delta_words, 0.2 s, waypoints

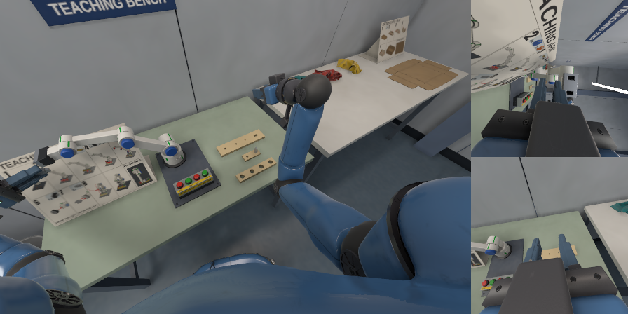R 90 319 526, -39 47 79, 88 -6 47, 36. L -658 473 294, 57 6 82, 16 -99 -3, 17. Base. Camera 1507, 0 80 60, 100 0 0

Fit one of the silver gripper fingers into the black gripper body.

R right 1 away 1 L left 26 up 29 tipnear 1 ccw 4 tipright 6 close 17 B500500500
